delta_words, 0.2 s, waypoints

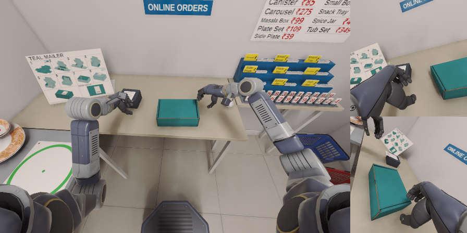R 155 467 486, -17 97 16, -71 -24 66, 47, tips 15 16 124, 21 78 125, 4 78 125, -12 78 122, -27 80 109. L -212 439 415, 30 92 23, 23 17 -96, 31, tips 15 -24 125, 21 -70 125, 4 -70 125, -13 -71 121, -27 -72 109. Base. Head 0 50. Camera 1470, 0 77 64, 100 0 0

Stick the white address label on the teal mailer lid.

R right 2 tipaway 0 open 1t500499500i500500500m500500500r500500500l500500499 L right 2 up 1 tipaway 0 close 1t500500500i500500501r500500500l500500500 B498476548
